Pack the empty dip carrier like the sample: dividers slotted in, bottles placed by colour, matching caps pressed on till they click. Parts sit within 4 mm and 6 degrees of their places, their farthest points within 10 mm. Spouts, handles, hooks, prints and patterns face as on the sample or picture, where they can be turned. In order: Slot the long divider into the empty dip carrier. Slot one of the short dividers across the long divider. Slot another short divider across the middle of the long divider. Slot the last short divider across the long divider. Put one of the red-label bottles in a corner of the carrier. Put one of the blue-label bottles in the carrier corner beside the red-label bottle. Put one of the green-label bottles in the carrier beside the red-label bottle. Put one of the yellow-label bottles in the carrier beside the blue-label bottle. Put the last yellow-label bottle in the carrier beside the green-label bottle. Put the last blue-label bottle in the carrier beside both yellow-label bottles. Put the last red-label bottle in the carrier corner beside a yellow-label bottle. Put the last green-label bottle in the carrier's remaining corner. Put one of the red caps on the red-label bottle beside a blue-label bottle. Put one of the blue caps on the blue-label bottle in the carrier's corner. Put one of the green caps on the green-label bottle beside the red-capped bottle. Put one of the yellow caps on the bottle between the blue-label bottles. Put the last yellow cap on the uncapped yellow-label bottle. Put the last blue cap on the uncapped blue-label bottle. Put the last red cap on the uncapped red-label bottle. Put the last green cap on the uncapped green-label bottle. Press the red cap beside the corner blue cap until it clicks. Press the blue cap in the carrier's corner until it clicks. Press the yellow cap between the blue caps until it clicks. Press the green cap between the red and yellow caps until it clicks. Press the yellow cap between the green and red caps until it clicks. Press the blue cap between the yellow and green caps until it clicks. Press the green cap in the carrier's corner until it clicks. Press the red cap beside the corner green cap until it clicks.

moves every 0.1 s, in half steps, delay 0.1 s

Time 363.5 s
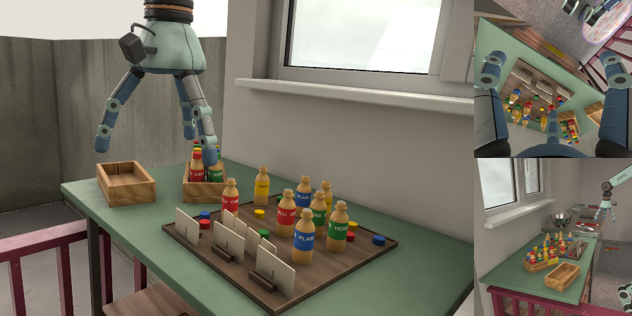C515 R480525366501600500427501568142t500418647i571541647m429541647e412423330

hold
B505500500
B516499500
B532498500
B545497500
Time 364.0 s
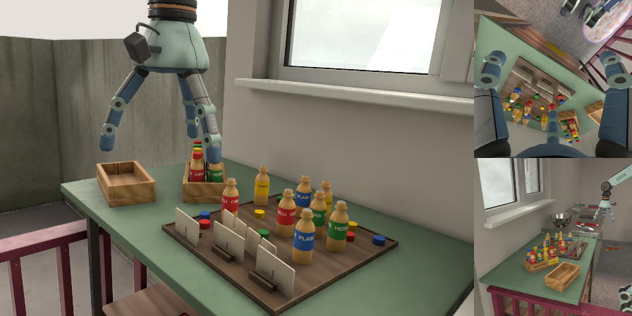C515 R482524368501600500427501568142t500418647i571541647m429541647e413423332

B554496500
B556496500
B554496500
B545497500
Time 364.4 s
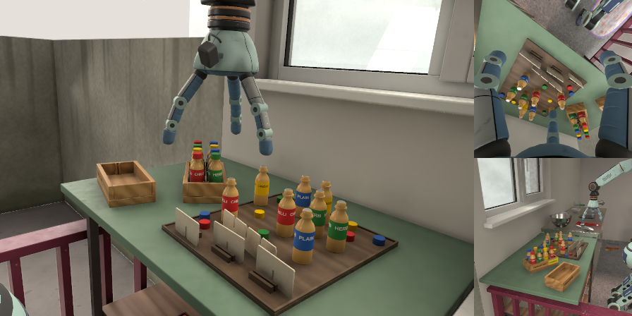C515 R500525385501600500427500568142t500418647i571541647m429541647e429423347

B532498500
B516499500
hold
hold
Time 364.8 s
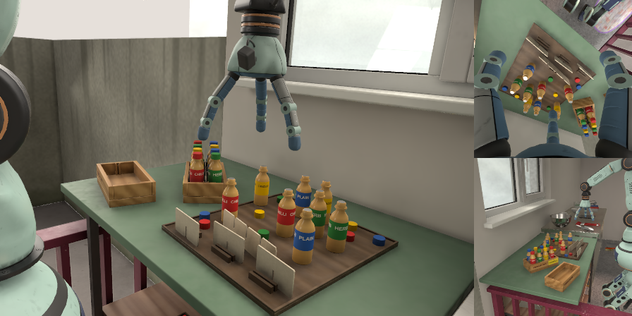C515 R509525394500600500427501568142t500418647i571541647m429541647e440423357

hold
hold
hold
hold
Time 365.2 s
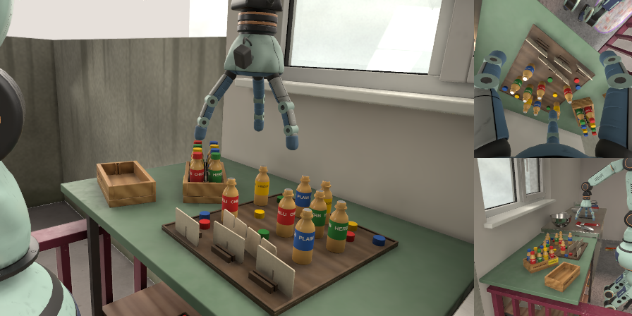C515 R508525393501600500427501568142t500418647i571541647m429541647e440423357

hold
R500480500500502500500t500507500i494497500m506497500
R502460504500506500500t500512500i490494500m510494500
R500458508500516500500t500511500i490494500m510494500
